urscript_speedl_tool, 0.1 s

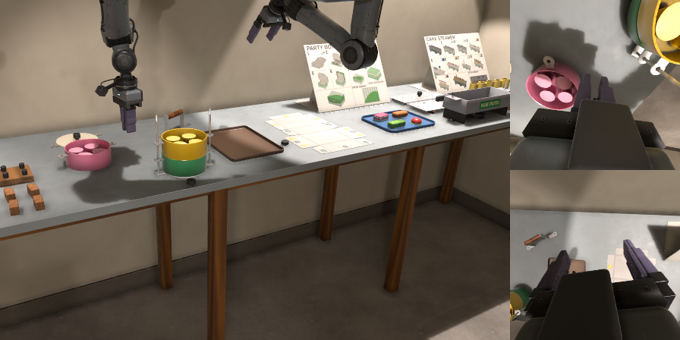R 34 332 1976, -39 83 40, 71 0 70, 94. L -367 541 1503, 1 100 0, 64 -1 -76, 17. Base. Camera 1469, 2 41 91, 100 -4 0

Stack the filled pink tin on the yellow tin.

speedl(in_tool([0.000, 0.000, 0.000, 0.00, 0.00, 0.00]), a=5) # right
rq_move(0) # right
speedl(in_tool([-0.218, -0.083, 0.068, 0.02, 0.03, -0.19]), a=5) # left
rq_move(210) # left
set_base([0.000, 0.000, 0.00])
